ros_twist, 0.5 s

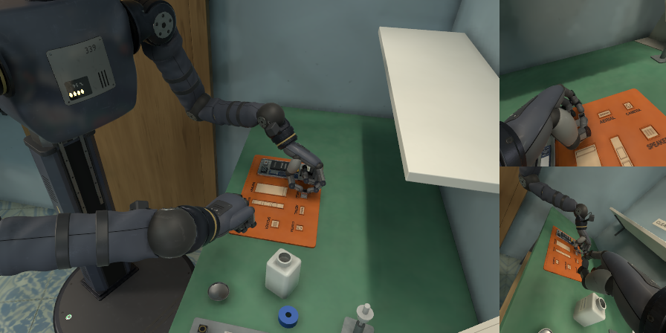R 519 15 118, 5 35 -94, -12 93 34, 0, tips 33 78 95, 29 109 122, 6 40 64, -10 38 59, -22 38 54. L 522 297 22, 26 -39 -88, -88 -46 -6, 3, tips 18 -33 107, 18 -58 109, 6 -44 68, -10 -41 61, -21 -40 55. Camera 848 -370 670, -48 63 -61, 79 62 1

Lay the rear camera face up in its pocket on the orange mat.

right_twist: {linear: {x: 0.000, y: 0.000, z: 0.000}, angular: {x: 0.00, y: 0.00, z: 0.00}}
right_gripper: {position: 0.000}
right_thumb: {thumb_x: 0.000, thumb_y: 0.000, thumb_z: 0.000}
right_index: {index_x: 0.000, index_y: 0.000, index_z: 0.000}
right_middle: {middle_x: 0.000, middle_y: 0.000, middle_z: 0.000}
right_ring: {ring_x: 0.000, ring_y: 0.000, ring_z: 0.000}
right_little: {little_x: 0.000, little_y: 0.000, little_z: 0.000}
left_twist: {linear: {x: 0.082, y: -0.168, z: -0.014}, angular: {x: 0.00, y: 0.00, z: -0.02}}
left_gripper: {position: 0.000}
left_thumb: {thumb_x: 0.000, thumb_y: 0.000, thumb_z: 0.000}
left_index: {index_x: 0.000, index_y: 0.000, index_z: 0.000}
left_middle: {middle_x: 0.000, middle_y: 0.000, middle_z: 0.000}
left_ring: {ring_x: 0.000, ring_y: 0.000, ring_z: 0.000}
left_little: {little_x: 0.000, little_y: 0.000, little_z: 0.000}
